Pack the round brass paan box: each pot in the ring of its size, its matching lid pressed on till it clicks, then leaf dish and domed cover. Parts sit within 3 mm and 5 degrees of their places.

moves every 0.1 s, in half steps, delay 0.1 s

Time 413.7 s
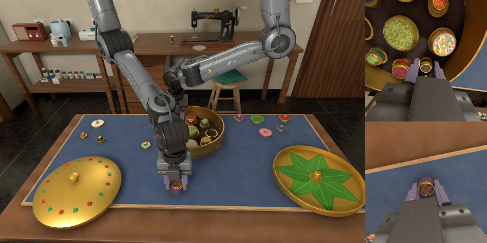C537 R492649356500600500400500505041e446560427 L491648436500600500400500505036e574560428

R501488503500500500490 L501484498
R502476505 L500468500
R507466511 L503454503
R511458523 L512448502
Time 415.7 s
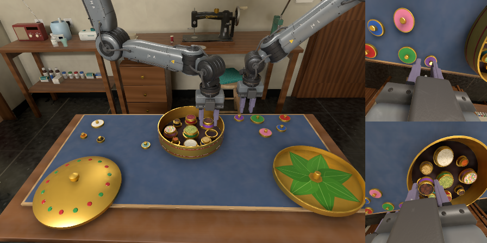C537 R523630414500600500400500505041e440563443 L570639443500600500400500505028e627517422

R519506536 L562514505e517474523
R511506523 L543510505
R504504512 L521504501
hold
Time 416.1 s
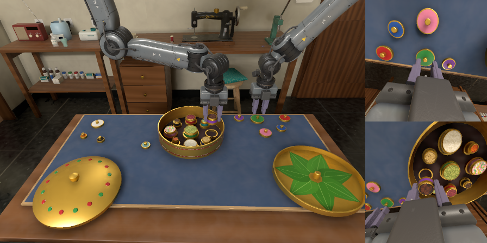C537 R526632420500600500400500505041e442563444 L581641444500600500400500505028e629512426

hold
hold
R503524499 L498508499
R503548499 L498514499
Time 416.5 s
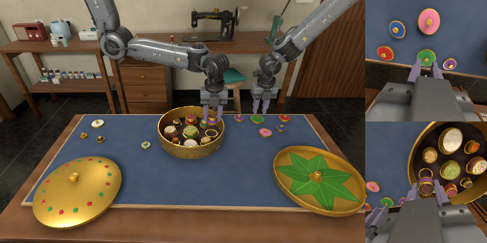C537 R526634420500600500400500505041e443562445 L580642444500600500400500505028e629513426

R500550500 L499518502
R498542499 L499520502
R500532500 L499520502
R501524498 L499518502
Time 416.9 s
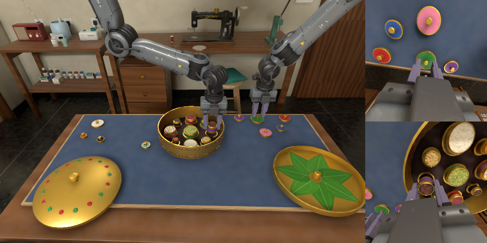C537 R526643420500600500400500505041e447562448 L580646444500600500400500505028e627517425

R500518500 L500514500
R500514500 L499512497
R500514500 L501510498
R500512500 L500506500
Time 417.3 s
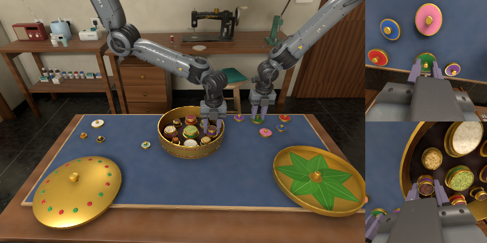C537 R526647420500600500400500505041e448561449 L580649444500600500400500505028e626519425

R500508500
L500502500
hold
R500504500500500500510 L500500500500500500472
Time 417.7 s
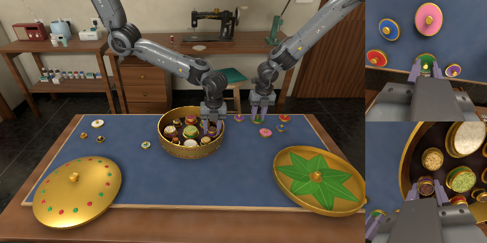C537 R526648420500600500400500505041e448561449 L580650444500600500400500505028e626519425

R500504500500500500508
hold
hold
hold
L500500500
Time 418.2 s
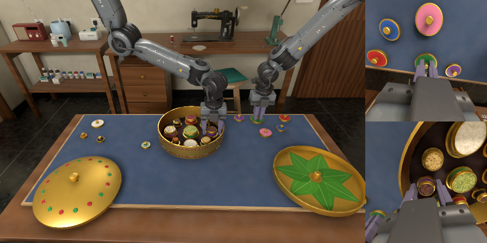C537 R526648420500600500400500505050e449561449 L580650444500600500400500505011e626519425

R498490499 L500492500
R498472499 L498476499
R496454499 L483460494
R492436497 L460450486
